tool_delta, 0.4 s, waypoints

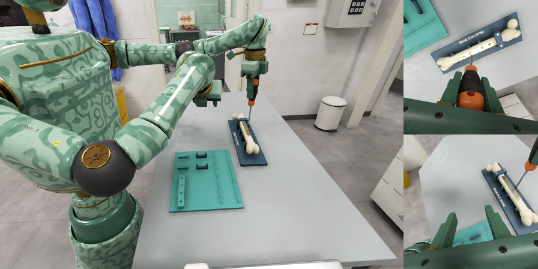R 6 275 621, 12 71 69, 99 0 -17, 50. L 178 277 698, 4 100 -1, 59 -2 81, 33. Base. Camera 1345, -2 54 84, 100 3 0

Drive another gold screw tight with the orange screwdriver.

R500499500500499500500 L503502499498501394467 B500500500
